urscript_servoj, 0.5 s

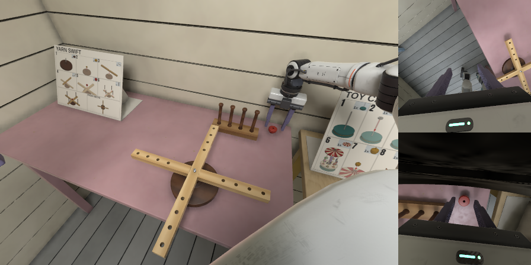R joints 87 67 -110 54 -77 72 -142, 456 -611 861, -1 0 -100, -80 -60 0, 58. L joints 111 44 -88 96 108 -105 72, 450 219 1139, 0 0 -100, 29 -96 0, 80. Torso joints 402. Base. Head -30 45. Camera 140 -40 1373, 61 -35 -71, -50 -87 0
servoj([1.5156, 1.1720, -1.9131, 0.9449, -1.3475, 1.2490, -2.4757]) # right
rq_move(140) # right
servoj([1.9454, 0.7728, -1.5319, 1.6812, 1.8819, -1.8377, 1.2544]) # left
rq_move(96) # left
set_torso([0.402])
set_base([0.000, 0.000, 0.0000])
set_head([-0.5193, 0.7856])

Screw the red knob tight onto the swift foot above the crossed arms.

servoj([1.4639, 1.1566, -1.9111, 0.9324, -1.3335, 1.1940, -2.4771]) # right
servoj([1.9455, 0.7736, -1.5317, 1.6819, 1.8821, -1.8379, 1.2544]) # left
set_base([0.000, 0.000, -0.0005])
set_head([-0.5169, 0.7855])
